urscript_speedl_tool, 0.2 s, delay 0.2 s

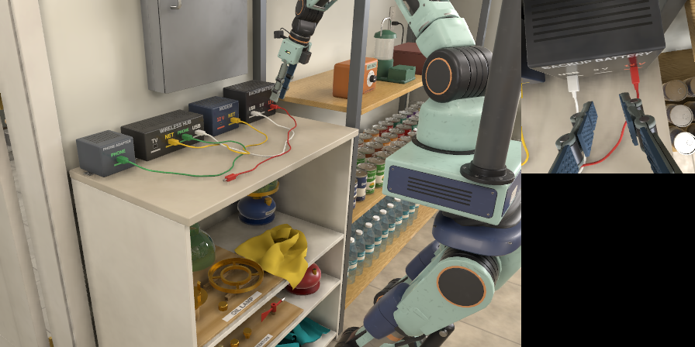R 59 368 1549, -30 94 18, 50 -1 87, 35. Base. Camera 1315, 0 39 92, 100 0 0

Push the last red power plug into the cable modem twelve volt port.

speedl(in_tool([-0.014, -0.292, -0.014, 0.29, 0.03, -0.75]), a=5)
rq_move(191)
set_base([0.000, 0.000, 0.00])
